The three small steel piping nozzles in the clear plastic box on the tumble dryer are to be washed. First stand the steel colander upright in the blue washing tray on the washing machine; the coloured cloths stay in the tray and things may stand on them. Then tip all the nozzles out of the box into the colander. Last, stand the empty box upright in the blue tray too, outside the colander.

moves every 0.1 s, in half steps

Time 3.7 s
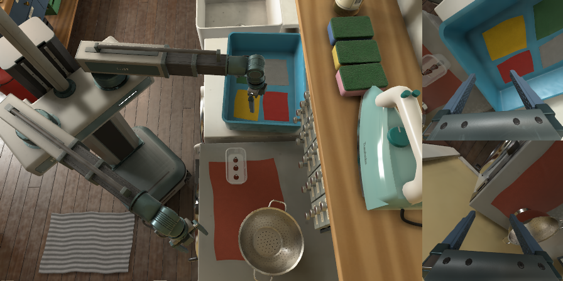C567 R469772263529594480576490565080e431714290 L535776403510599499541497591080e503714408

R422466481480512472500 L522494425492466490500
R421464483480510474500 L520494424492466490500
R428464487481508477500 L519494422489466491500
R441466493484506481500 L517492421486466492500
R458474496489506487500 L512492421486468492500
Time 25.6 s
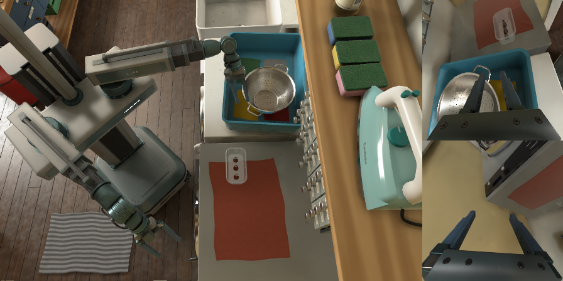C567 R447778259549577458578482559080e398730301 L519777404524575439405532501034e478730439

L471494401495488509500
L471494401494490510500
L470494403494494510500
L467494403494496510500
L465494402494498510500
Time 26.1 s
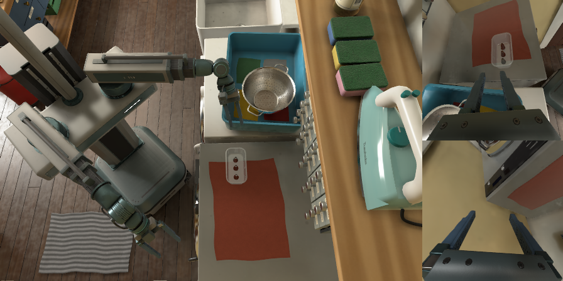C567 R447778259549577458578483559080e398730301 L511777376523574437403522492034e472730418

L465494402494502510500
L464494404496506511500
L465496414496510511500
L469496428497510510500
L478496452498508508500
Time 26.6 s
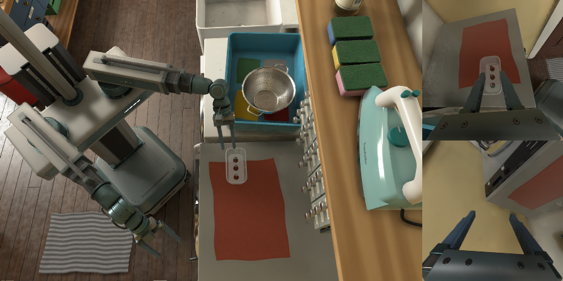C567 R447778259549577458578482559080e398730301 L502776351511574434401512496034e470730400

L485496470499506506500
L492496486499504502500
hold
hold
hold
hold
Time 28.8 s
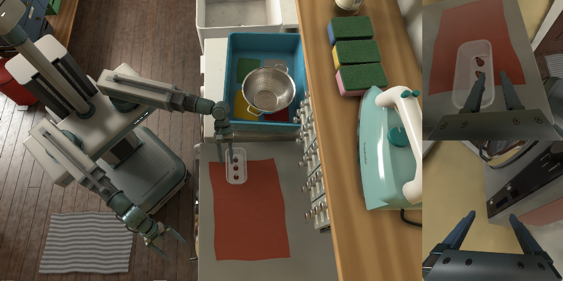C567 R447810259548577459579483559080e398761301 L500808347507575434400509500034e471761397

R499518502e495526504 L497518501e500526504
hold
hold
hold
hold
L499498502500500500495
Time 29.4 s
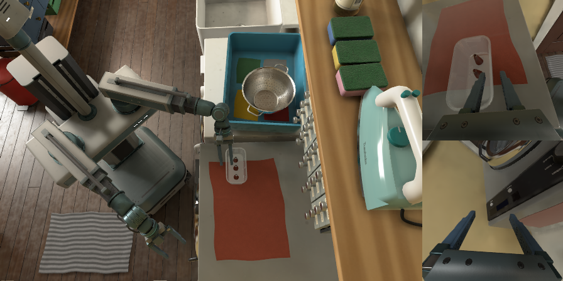C567 R447813259549576458578482560080e398764302 L500811347508574433400510499034e471764397

hold
hold
L497498501500500500495
hold
L500496500500500500495
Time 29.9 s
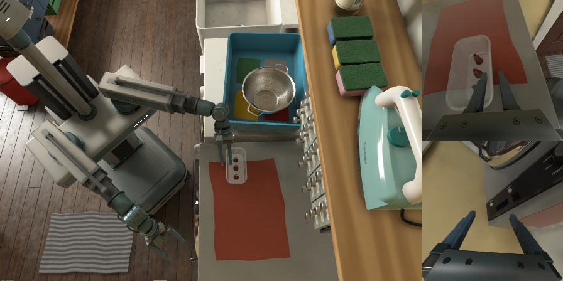C567 R447813259549577458578482560080e398764302 L500811347507574433400509499020e471764397

L500496500
L499498502500500500495
L497498501
L497496501500500500495
hold
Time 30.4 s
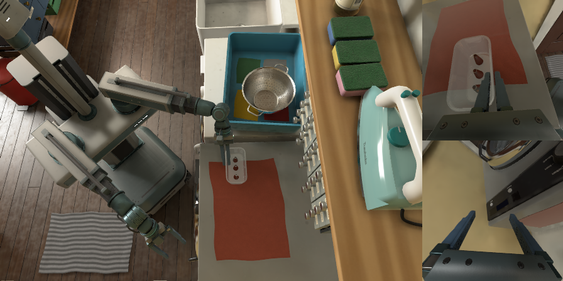C567 R447813259549577458578482560080e398764302 L500811347507574433400509499010e471764397

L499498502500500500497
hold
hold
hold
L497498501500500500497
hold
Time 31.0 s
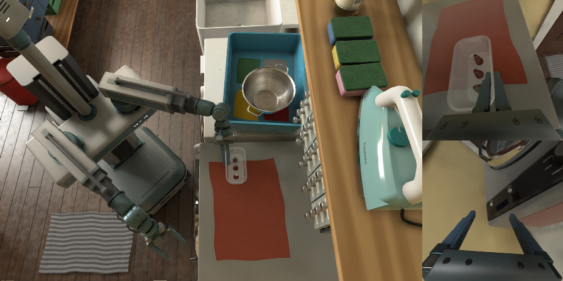C567 R447813259549577458578482560080e398764302 L500811347507574433400509499007e471764398

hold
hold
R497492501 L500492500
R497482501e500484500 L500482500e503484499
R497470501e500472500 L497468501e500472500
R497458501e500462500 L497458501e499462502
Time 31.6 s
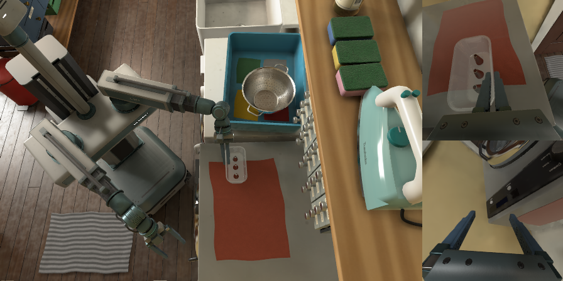C567 R447808259549577458578482559080e398761302 L500807347507574433400509499007e471761397

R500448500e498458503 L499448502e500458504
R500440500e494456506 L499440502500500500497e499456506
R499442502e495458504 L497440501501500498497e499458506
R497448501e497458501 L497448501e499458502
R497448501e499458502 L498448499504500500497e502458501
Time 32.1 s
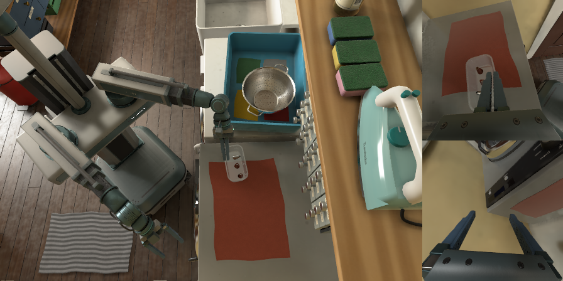C567 R447795259550575457578482560080e397749302 L500793347508573432400510499004e471749398

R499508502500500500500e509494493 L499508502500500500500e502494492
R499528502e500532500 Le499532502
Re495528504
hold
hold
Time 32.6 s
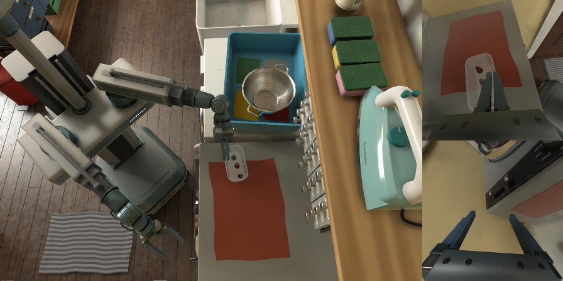C567 R447797259550575457578482560080e397750302 L500796348508573432400510499004e471750398

L496498500500490500530
L494502499502480501500
L492502502503478499500
L493502503503482499500
L496500502500490500500
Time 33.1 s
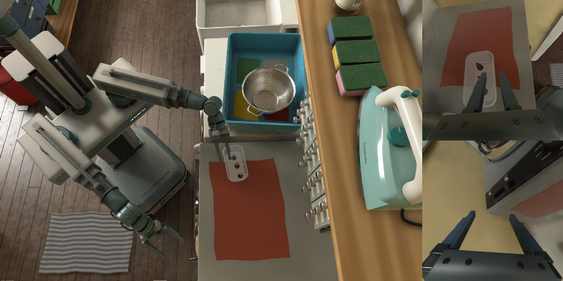C567 R447797259550575457578482560080e397750302 L499797348518574435402510484033e464750397

hold
hold
L497498501500500500500
hold
hold
L499498502
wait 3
R499502502 L498502499
R499516502e500518500 L498516499e500518500
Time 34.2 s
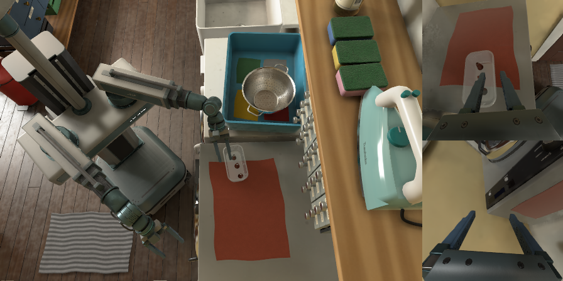C567 R447798259550575457578482560080e397750302 L499797348518574435402510484034e464750397

R498532499e500534500 L499532502e500534500
R498544499e501542498 L499544502e501542498
R499548502e502544497 L499548502e499544497
R499544502e500544500 L497544501e499544497
R497534501e496540502 L497534501e499540502
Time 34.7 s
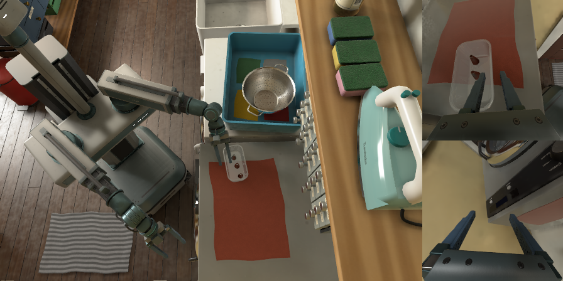C567 R447810259550576458578482560080e397762302 L499810348518574436402510484034e464762397

R497518501e496522502 L497518501e499522502
L499502502
hold
hold
hold
L498498499500500500495
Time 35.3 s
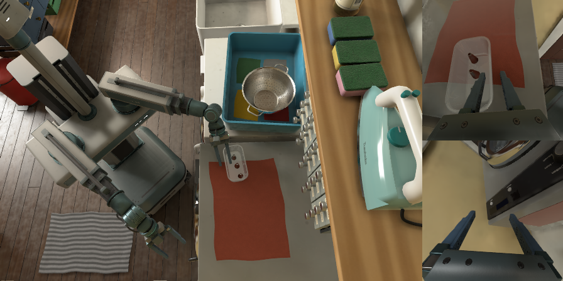C567 R447812259550575457578482560080e397764302 L499811348518574435402510484034e464764397

hold
hold
hold
L499498502500500500495
hold
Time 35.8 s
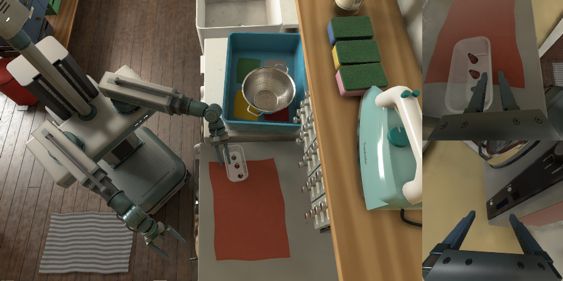C567 R447812259550575457578482560080e397764302 L499811348518574435402509484024e464764397

L499496502500500500495
hold
L497498501500500500495
hold
L499496502501500498496
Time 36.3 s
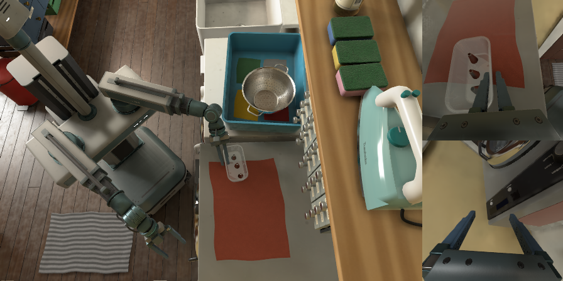C567 R447812259550575457578482560080e397764302 L499811348518574435402509484014e464764397

L500496500
L498498499500500500497
hold
hold
hold
L499498502500500500497
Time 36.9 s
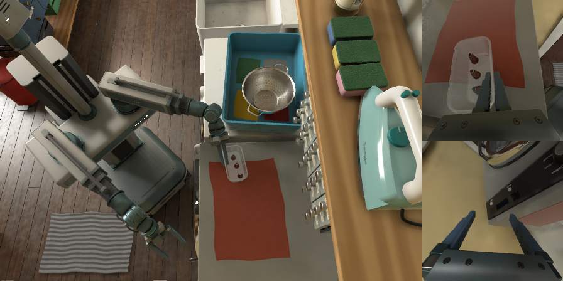C567 R447812259550575457578482560080e397764302 L499811348518574435402510483007e464764397

hold
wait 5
R499496502 L499496502
R499488502e500492500 L499490502e500492500
R498476499e500480500 L499478502e500480500
R498464499e500468500 L497464501e500468500
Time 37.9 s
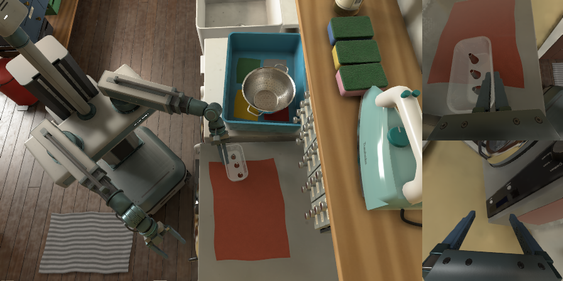C567 R447809259550575457578482560080e397762302 L499808348518574436402510483007e464762397

R499454502e499460502 L497454501e499460502
R499446502e495456504 L499444502e497456505
R497442501e494456506 L499440502e498456508
R497442501e495458504 L497442501e497458505
R497444501e496458502 L497444501e498458503
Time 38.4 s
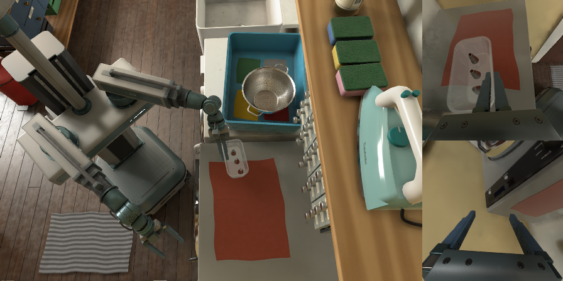C567 R447796259551574456578482560080e396750303 L499795348519573434402510483007e463750398

R499448502e499458502 L500448500e500458500
R499450502e500458500 L500450500e500458500
R498448499e500458500 L497448501e499458502
R497446501e497458501 L497446501e498458503
R497446501e499458502 L497446501e499458502
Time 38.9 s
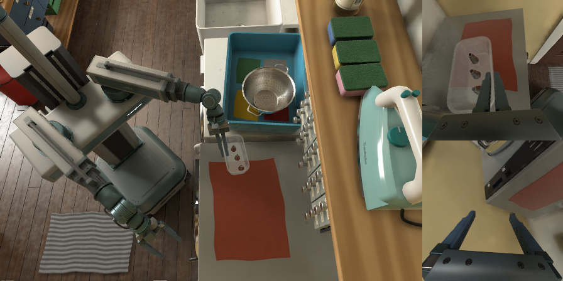C567 R447783259551574456578482560080e396738303 L499782348518573434402510483007e464738398

R499448502e499458502 L499448502e499458502
R499448502e500458500 L499448502e500458500
R499448502e499458502 L497448501e499458502
R497452501e501458498 L497450501e500458500
R497460501e505458496 L497460501e502458497
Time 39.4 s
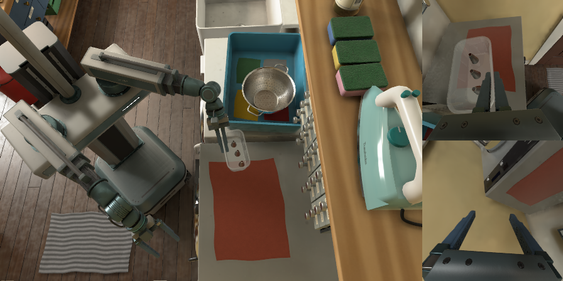C567 R447771259550575457578482560080e397725303 L499770348518573435402510483007e464725398

R498472499e504472498 L499474502e502472497
L500488500
hold
L497498501
hold
hold
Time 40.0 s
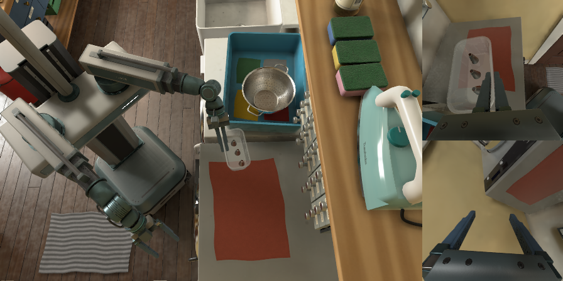C567 R447769259550575457578482560080e397722302 L499768348518574435402510483007e464722397

L507496516498494499500
L517496534498488499500
L530496558501480498500
L543496580501474498500
L549496593498470499500
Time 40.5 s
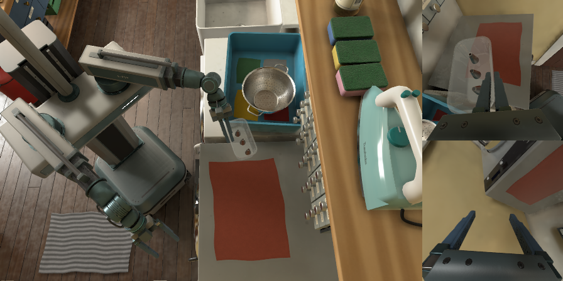C567 R447769259550575457578482560080e397722302 L506768360528574439405510470007e464722405

L552496596500470500500
L551496598501474498500
L551496598501476498500
L549496597501476498500
L548498599501478498500
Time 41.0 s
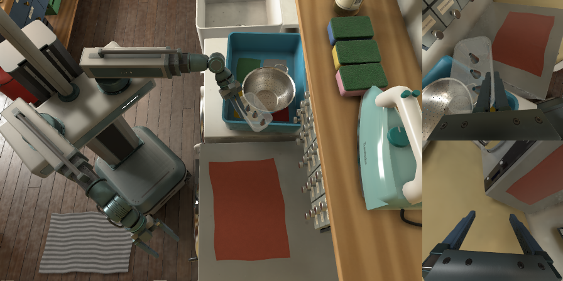C567 R447769259550575457578482560080e397722302 L521768387543573447416510447007e468722422

L548498599501480498500
L548496599501480498500
L546496598501482498500
L543500598503486499500
L538514593510492506500
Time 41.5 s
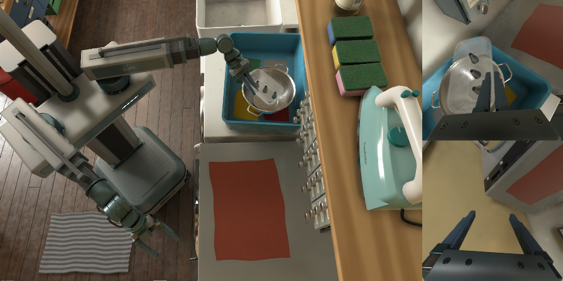C567 R447769259550575457578482560080e397722302 L534768415551573456426511433007e477722439

L529528580518500513500
L515534553522508518500
L502536527525514520500
L493534515527516521500
L491530511527516521500
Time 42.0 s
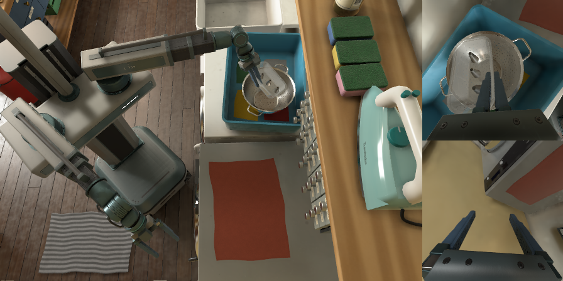C567 R447769259550575457578482560080e397722302 L538777428535589469419512442007e491722444

L493526512528518519500
L495520513529518518500
L495516513527516516500
L495512513527516516500
L495506513530516516500
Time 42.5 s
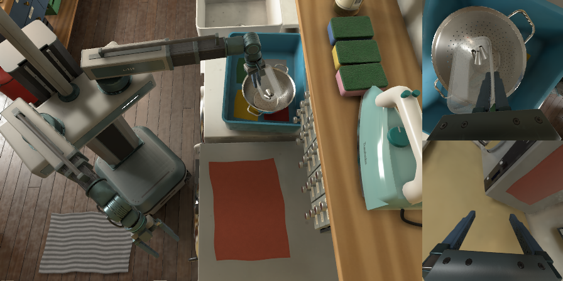C567 R447769259550575457578482560080e397722302 L537784432515599491409510459007e503722436

L497502512531516514500
R497498501 L497498512529518513500
L498494511529518513500
L500488512532516512500
L500484512533516511500
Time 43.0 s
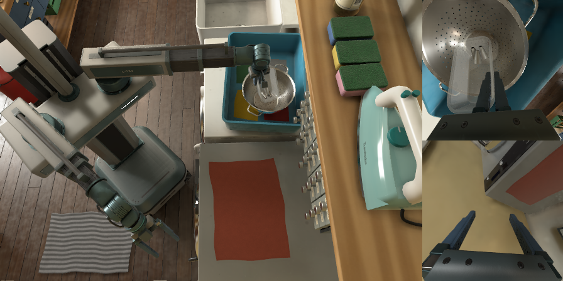C567 R447769259550576457578482560080e397721302 L537783435502598520403507477007e510721424

L501480510532516510500
L500474507531516507500
L501470505532518505500
L501466505534518506500
L504462505532516505500
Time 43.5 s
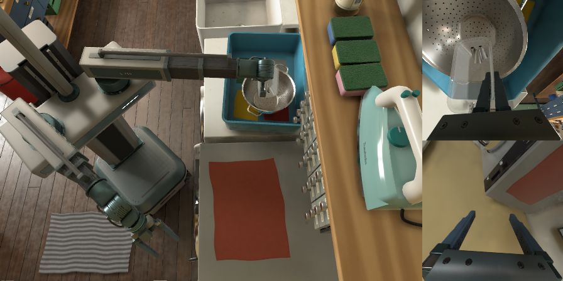C567 R447769259550575457578482560080e397722302 L538777437501587549400504495007e512722410

L503460502530514504500
L502460501528514503500
L502460501527514502500
L500462500525512501500
L499462497523510500500
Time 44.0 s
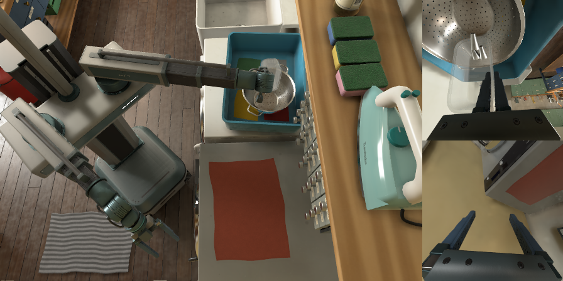C567 R447769259550575457578482560080e397722302 L540767437506571570400500509007e511722399

L499460497522510499500
L499460497522512499500
L500460496522512499500
L500458496522510499500
L500456493523510497500
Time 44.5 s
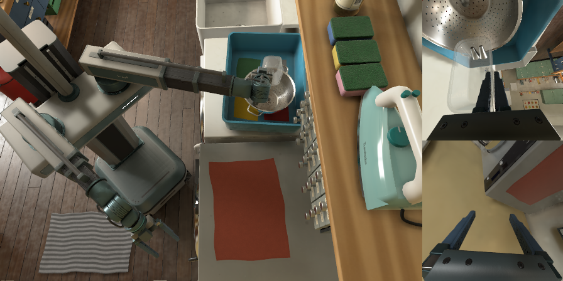C567 R447769259550575457578482560080e397722302 L540756436515555582402498519007e507722392

L500456493523510497500
L498454492523512497500
L498454492521512496500
L496454491521510496500
L496456491519508495500
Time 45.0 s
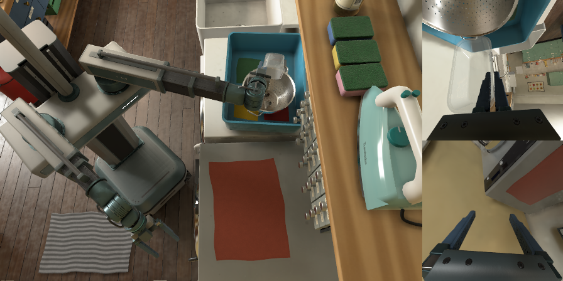C567 R447769259550575457578482560080e397722302 L540745433525536590404495529007e501722386

L495466492514506497500
L497478498510506499500
L498486499
hold
L497496501
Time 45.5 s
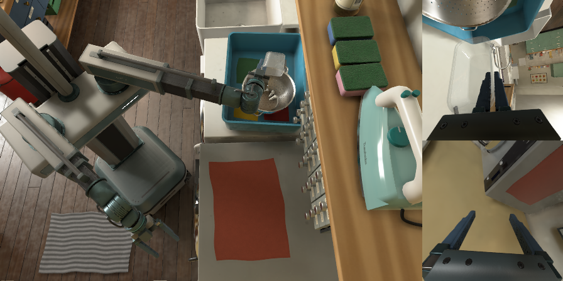C567 R447769259550575457578482560080e397722302 L540740432529529591405494532007e498722384

hold
hold
hold
hold
hold
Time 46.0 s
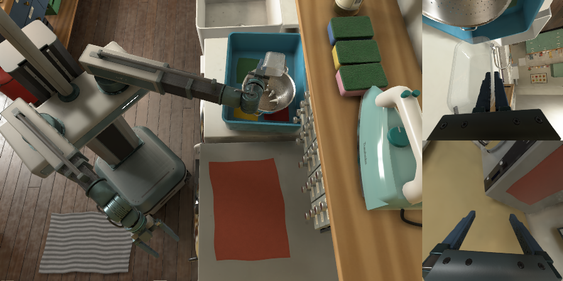C567 R447769259550575457578482560080e397722302 L540740432529529591405494532007e498722384

hold
hold
hold
hold
hold
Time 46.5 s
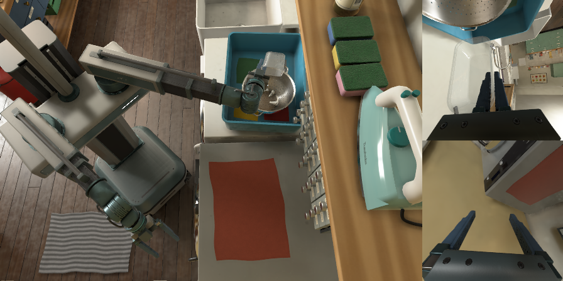C567 R447769259550575457578482560080e397722302 L540740432529529591405494532007e498722384

hold
L496496502
L500500512496498495500
L504506524492498490500
L510516541486496485500
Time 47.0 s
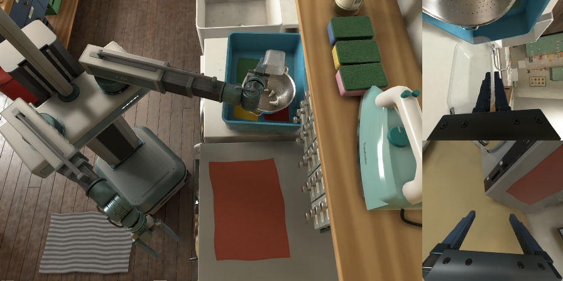C567 R447769259550575457578482560080e397722302 L541742436530531590405500531007e499722387

L513526557479494480500
L512530561475492476500
L511532560473490475500
L508532556474490477500
L506532552474490477500
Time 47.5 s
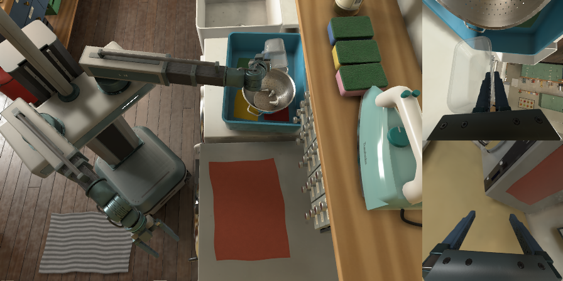C567 R447769259550575457578482560080e397722302 L545751452530546583406527519007e501722403

L503530549474490477500
L503530546473490479500
L501530540473488479500
L501528538473488479500
L500526535473488479500
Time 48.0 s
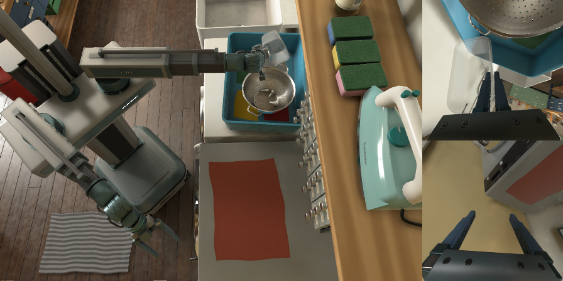C567 R447769259550575457578482560080e397722302 L547760464533561573412548499007e501722419

L499526529473486479500
L498524527472486481500
L499522525472486481500
L498520522472486481500
L498518520472486481500
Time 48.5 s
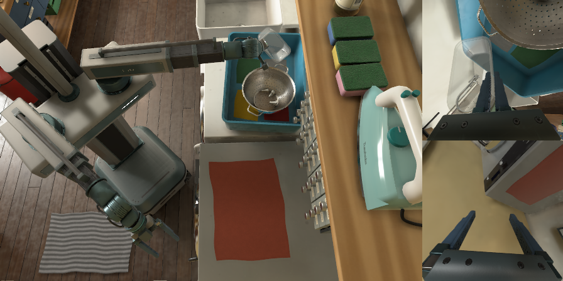C567 R447769259550575457578482560080e397722302 L547767471536572559425560473007e499722432

L499518518472486481500
L498514515474486482500
L500512512474486482500
L500512512471486482500
L501510510471486482500
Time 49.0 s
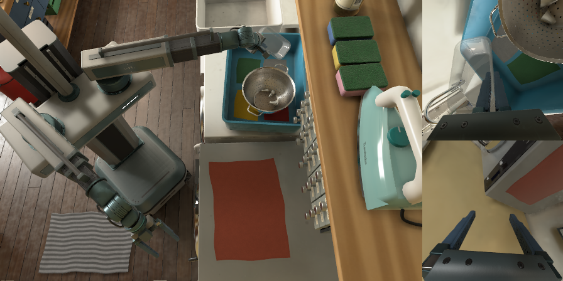C567 R447769259550575457578482560080e397722302 L547772475542580543441560446007e496722443

L500506507473486484500
L500504507473484484500
L501500505471484482500
L502498504471486482500
L502496504473486484500
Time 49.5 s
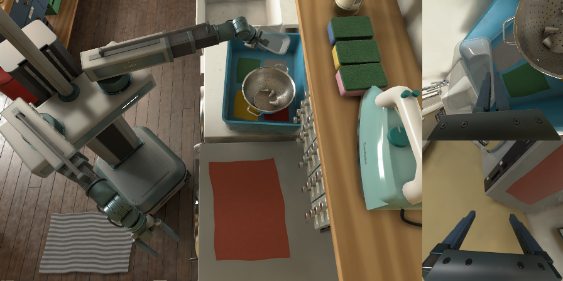C567 R447769259550575457578482560080e397722302 L549774476550582527459550424007e493722453

L503494502473484484500
L503490502471484482500
L505488503471486482500
L505486503473486484500
L506484501473486484500
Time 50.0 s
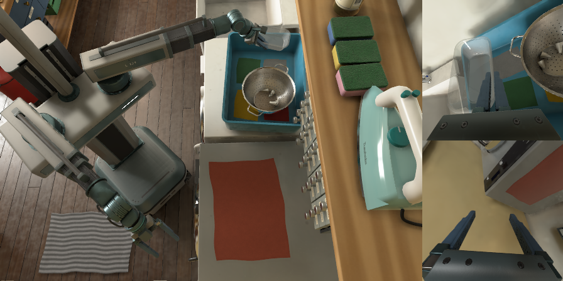C567 R447769259550575457578482560080e397722302 L551772477560579513478531407007e489722461

L503482502471486482500
L503480502474488485500
L503482502478490487500
L502486501485494491500
L502490501491496495500
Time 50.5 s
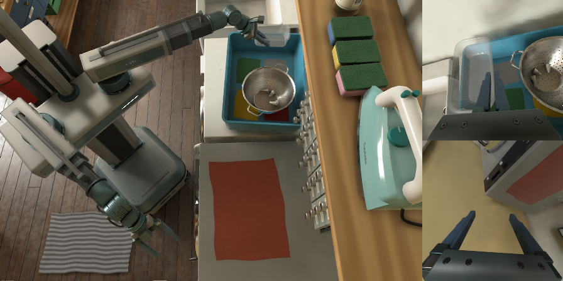C567 R447769259550575457578482560080e397722302 L552768478568574502490513401007e486722467

L500492500
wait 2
R498500499 L497498501
R498508499e500512500 L497506501e497512501
R497522501e499526502 L497520501499500497500e497526501
R497534501e499538502 L496532500e497538501
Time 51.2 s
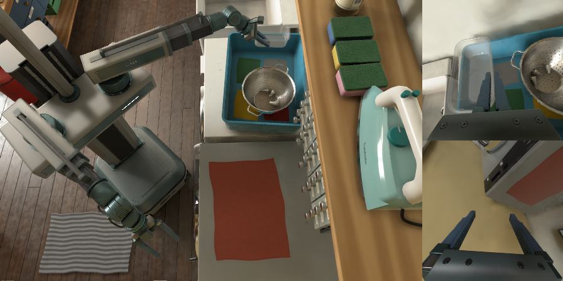C567 R447772259550575457578482560080e397724302 L552770478568573502490512401007e486724467

R498544499e501540498 L498542499e503540499
R498552499e505542496 L498552499e507542500
R497554501e505544496 L498554499e509544501
R497548501e501542498 L497548501e503542499
R497548501e501542498 L497548501500500496500e503542499
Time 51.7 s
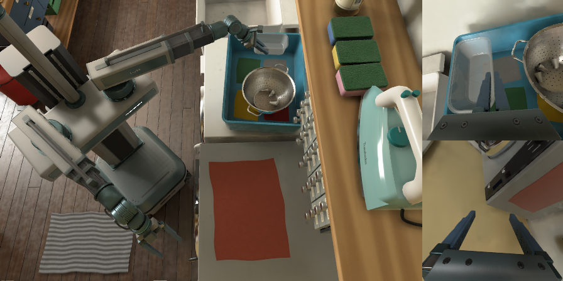C567 R447785259549577458578483560080e398737302 L552783478567574502490512401007e486737467

R498548499e501542498 L497546501e501542498
R498548499e501542498 L498548499e501542498
R497546501e500542500 L497546498e500542500
R497546501e500542500 L498546499e500542500
R498546499e501542498 L497546501e500542500
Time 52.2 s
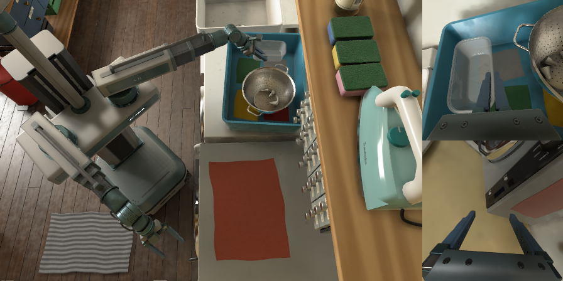C567 R447797259549577458578482560080e398749302 L552796478567574502490512401007e486749467

R498548499e501542498 L497546501e500542500
R497548501e501542498 L497546501e500542500
R497546501e500542500 L498544499e500542500
R498538499e496542502 L498538499e497542498
R498528499e495536504 L498526499e494536499
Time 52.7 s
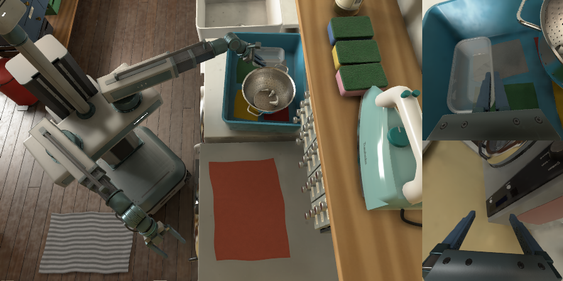C567 R447809259549576458578482560080e397762302 L552808477568574502490512401007e486762467

R497512501e496518502 L497512501e497518498
hold
R498496499
hold
hold
L498496499500500500527
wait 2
